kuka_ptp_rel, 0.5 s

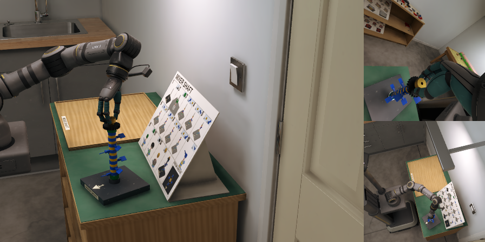R joints -10 69 -98 65 36 98 74, 411 -304 230, 0 0 -100, -77 -63 0, 22, tips 13 21 105, 20 55 105, 5 55 106. Torso joints 504. Base. Camera 176 -1611 760, 30 87 -38, 95 -32 0

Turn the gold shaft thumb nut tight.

PTP_REL {A1 -18.35, A2 -21.54, A3 2.38, A4 27.64, A5 3.07, A6 -38.93, A7 -54.45}
GRIP(31.8)
SET_thumb({thumb_x 0.2, thumb_y -4.1, thumb_z 0.1})
SET_index({index_x 0.0, index_y 6.1, index_z 0.3})
SET_middle({middle_x -0.1, middle_y 6.5, middle_z -0.7})
